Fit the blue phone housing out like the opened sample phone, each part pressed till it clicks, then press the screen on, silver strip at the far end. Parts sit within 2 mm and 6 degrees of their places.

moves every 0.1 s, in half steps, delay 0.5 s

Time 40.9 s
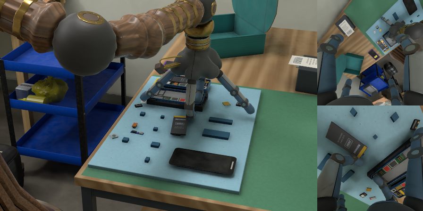C528 R526653531502600503528497596046t500461670i643500660m500527660r355500658e468574442 L558546576500600500477500403195t500610679i610500679m500390679r390500679e470503528

R473476510494490501500t500515493m500490499
R453474516494480499500t500515494m500494494
R430480518495470497500t500510496e498486489
R409490520497462495500t500503498m500498496e494490482
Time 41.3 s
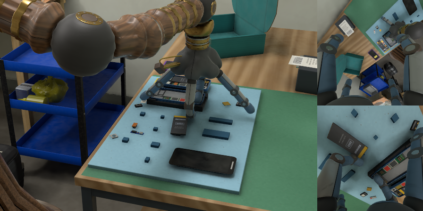C528 R526652530502600503528497596049t500461670i643500660m500529664r355500658e467573442 L558546575500600500477500403195t500610679i610500679m500390679r390500679e470503528

R394496520497456493500t500499499m500494499e491496477
R395500518499456494500t500499500m500491500e491500479
R409500518501460496500t500502500m500495500e493498486
R431500514501468496500t500505500m500494500
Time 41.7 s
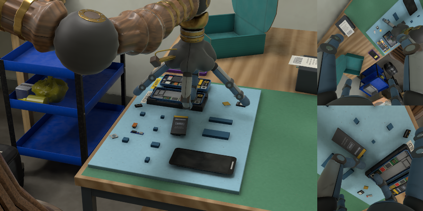C528 R519647532502600501517499598031t500475664i645500658m500526665r355500658e467571439 L559547576500600500477500403195t500610679i610500679m500390679r390500679e469502527

R450500513500478498500t500505500
R465500508500488500500t500505500
R481500504500494500500t500502500m500499499
R491500502500496500500t500503498i498500502m500495497r501500501
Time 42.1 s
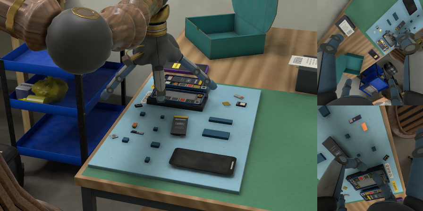C528 R497647536508600501484500599026t500475663i646500657m500521663r355500658e465570435 L558546575500600500477500403195t500610679i610500679m500390679r390500679e469502527

Rt500501500i501500500m500499500r499500499
R498498501t500502499i500500501m500498499r501500500
Rt500504498i496500504m500495496r504500504
Rt500501501i499500500m500501501r499500499
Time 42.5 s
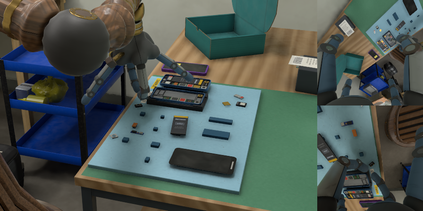C528 R488647538510599503470500595016t500481663i646500657m500517663r355500658e465570434 L559546575500600500477500403195t500610679i610500679m500390679r390500679e469502527

Ri501500499
Rt500499502
R500506502r496500496
R502518500
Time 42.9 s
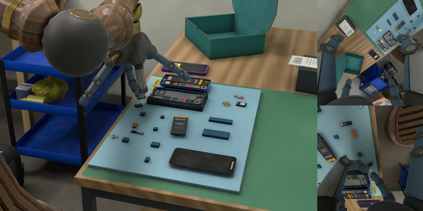C528 R487647538510599503469500595012t500483662i646500657m500514662r355500658e465570434 L559546575500600500477500403195t500610679i610500679m500390679r390500679e469502527

R502528500
R502532500
R500530502
R500522502
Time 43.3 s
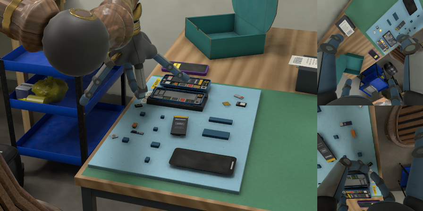C528 R487647538510599503469500595011t500484663i646500658m500515663r357500661e465570434 L559546575500600500477500403195t500610679i610500679m500390679r390500679e469502527

R498512501t500505500m500495500r497500497
hold
Rt500505500m500495500
Rt500501499m500498499
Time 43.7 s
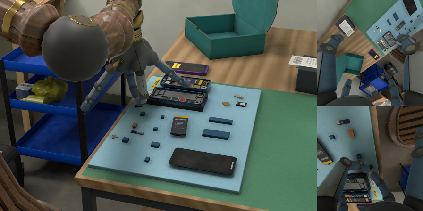C528 R488653538510599503469500595011t500484663i646500658m500515663r357500660e464574435 L559546575500600500477500403195t500610679i610500679m500390679r390500679e469502527

Ri498500502r498500498
Ri496500503m500498497
Ri496500504r499500499
Ri496500503
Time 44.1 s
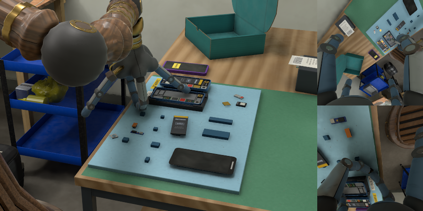C528 R488656539510599503469500595006t500487663i646500658m500513664r357500661e464575435 L559546575500600500477500403195t500610679i610500679m500390679r390500679e469502527

hold
R498496501
R500490502
R506482501500496500500
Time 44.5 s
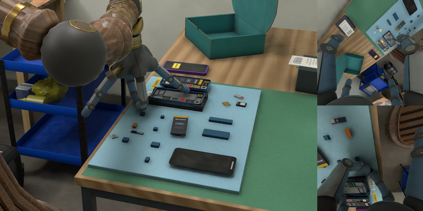C528 R488656539510599503469500595005t500487663i643500660m500512663r359500662e464575435 L559546575500600500477500403195t500610679i610500679m500390679r390500679e469502527

R522470503500484502500
R544464504500470502500e515460506
R570472506499454504500e519458515
R588482509497440503500e525450526
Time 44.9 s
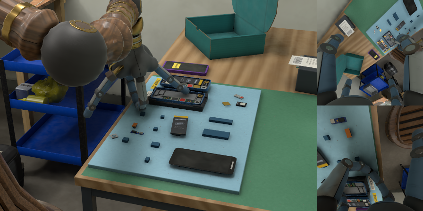C528 R488655539510599503469500595005t500487663i640500662m500512663r360500663e464575435 L559546575500600500477500403195t500610679i610500679m500390679r390500679e469502527

R596490510498436501500e529450542
R596494510498436501500e526468547
R590498511498440501500m500499500e520488546
R578502508498448500500e518498547
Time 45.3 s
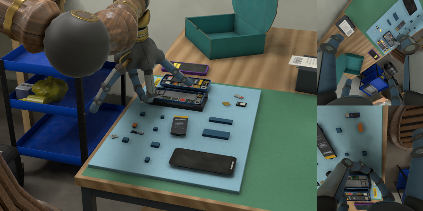C528 R495649539508600504453500588005t500487663i640500662m500512663r360500663e467567436 L559546575500600500477500403195t500610679i610500679m500390679r390500679e469503527

R556506505499460498500e512500536
R538506503499472498500
R520504501499484498500
R508500500
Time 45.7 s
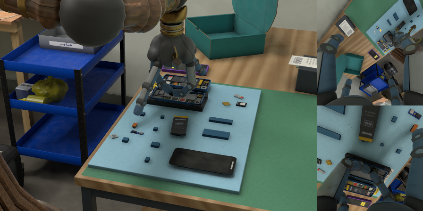C528 R517647541502600504417499556005t500487663i640500662m500512663r360500663e473559446 L559546576500600500477500403195t500610679i610500679m500390679r390500679e469502527

R502498500500498498500
hold
hold
hold
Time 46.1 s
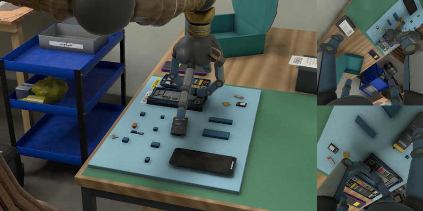C528 R529648542501600504405500530005t500488663i640500662m500512663r360500663e475559452 L559546576500600500477500403195t500610679i610500679m500390679r390500679e469502527

hold
R498506501
R498512501500498502500
R498512501
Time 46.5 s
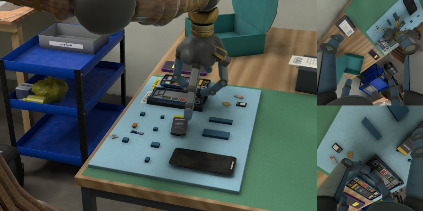C528 R530648542501600504404500529005t500488663i640500662m500512663r360500663e475559452 L559546575500600500477500403195t500610679i610500679m500390679r390500679e469502527

R498508500r498500498
Rr499500499
Rt500499500m500501500r499500500
Rt500498500
R498500501t500497500m500503500
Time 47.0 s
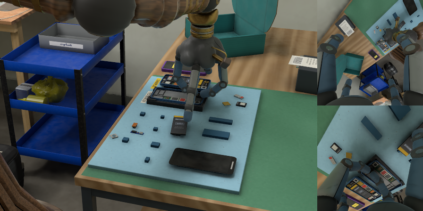C528 R530650542501600504404500528005t500488663i640500662m500512663r360500663e475560453 L559546576500600500477500403195t500610679i610500679m500390679r390500679e469502527

Rt500496500m500503500r499500499
Rm500503500r501500501
Rt500497501r502500502
hold
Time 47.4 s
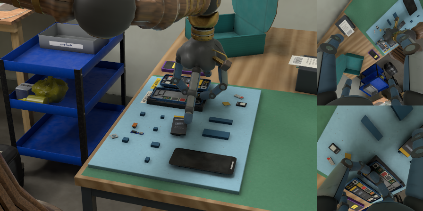C528 R530651542500600503404499528006t500487663i640500662m500513663r361500664e475560453 L559546576500600500477500403195t500610679i610500679m500390679r390500679e469502527

Rr499500499
hold
Rt500499501
hold
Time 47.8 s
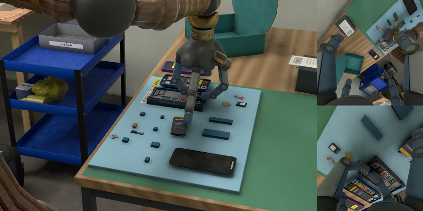C528 R530651543500600503404499528012t500484662i640500662m500516663r360500663e475560453 L559546576500600500477500403195t500610679i610500679m500390679r390500679e469502527

R498498500t500496502i501500499m500503500r496500497
R498494500t500495502i503500498m500504500r493500495
R500490500i504500497m500503500r494500495
R507492497498500500500t500495500i504500497m500504500r494500495
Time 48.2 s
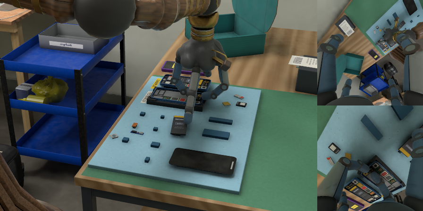C528 R530651543500600503404499528014t500483662i640500662m500516663r363500665e475560453 L559546576500600500477500403195t500610679i610500679m500390679r390500679e469502527

R515496495496500501500t500498499i502500498r496500496
R520498494496500501500
R520500494496500499500t500501499i501500499r499500499
R513506497
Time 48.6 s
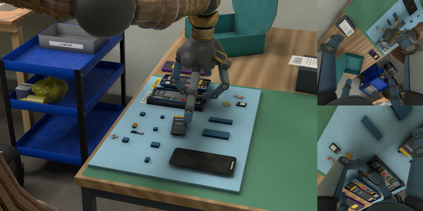C528 R530650542500600503404499528021t500479664i643500660m500519663r359500662e475560453 L559546576500600500477500403195t500610679i610500679m500390679r390500679e469502527

R502512500t500498500m500503500r497500497
R496518501t500496500m500504500r495500496e502506509
R494524501t500498500m500503501
R494530499t500497500m500508503
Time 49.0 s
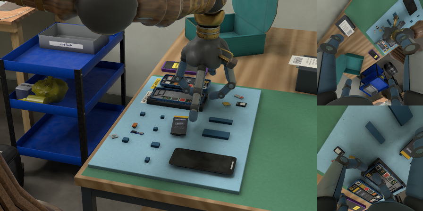C528 R534650541500600501404499528025t500477663i645500658m500522663r359500662e476560456 L559546576500600500477500403195t500610679i610500679m500390679r390500679e469502527

R496532499m500511506
R499530498m500514510r498500498
Rm500516514
Rm500517516
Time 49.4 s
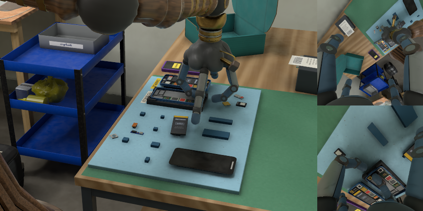C528 R534653541500600500404500528026t500475663i646500657m500521659r358500661e476560457 L558546575500600500477500403195t500610679i610500679m500390679r390500679e469502527

Rm500519517
Rm500521519
R497516497m499523520
R497500497m499526522
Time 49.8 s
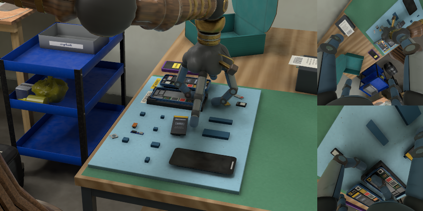C528 R534655542499600501404499528027t500473663i646500657m500519652r355500659e476562458 L558546576500600500477500403195t500610679i610500679m500390679r390500679e470503528

R502486499t500504500m500511513r498500498
R515478499499502498500m501502506
R534476502499504498500t500505498i498500502m501495497r499500499
R564476501499506498500t500509495i494500505m500484489r502500502e512486546
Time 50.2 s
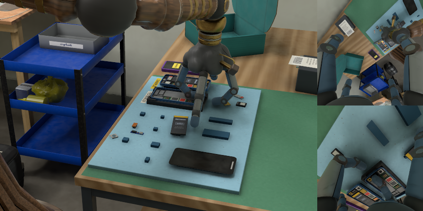C528 R534654541499600501404499528029t500473663i646500657m500521655r356500659e476561458 L558546575500600500477500403195t500610679i610500679m500390679r390500679e470503528

R574480501499508498500t500501500i500500499m500497498r496500496e513490559
R572488501500508498500t500498502i501500499r496500496e512496562
R560494500500506498500e507506557
R544496498499506498500t500498501r496500496e503504546
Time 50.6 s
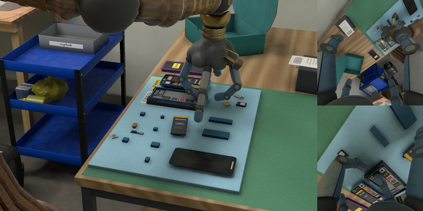C528 R538650541499600501404499529033t500476663i646500657m500528666r357500660e476560458 L559547575500600500477500403195t500610679i610500679m500390679r390500679e469503527

R525498498r495500496
R513498499
R504498499r497500497
hold
